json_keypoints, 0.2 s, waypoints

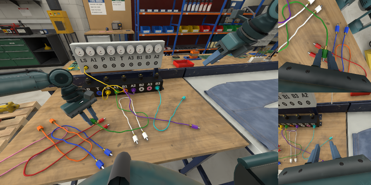R 459 -372 301, 51 13 -85, 25 -97 1, 32. L 384 157 93, -21 -25 -94, -75 66 -1, 18. Base. Camera 114 -13 451, 77 -11 -63, -15 -99 0
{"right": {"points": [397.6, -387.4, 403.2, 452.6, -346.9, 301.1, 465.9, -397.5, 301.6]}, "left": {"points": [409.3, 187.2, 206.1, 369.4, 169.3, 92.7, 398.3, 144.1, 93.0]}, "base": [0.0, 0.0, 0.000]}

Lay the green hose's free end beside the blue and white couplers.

{"right": {"points": [397.6, -387.5, 402.7, 452.6, -346.9, 300.7, 465.8, -397.6, 301.1]}, "left": {"points": [387.3, 151.2, 198.8, 347.9, 137.7, 85.8, 358.9, 120.6, 85.8]}}
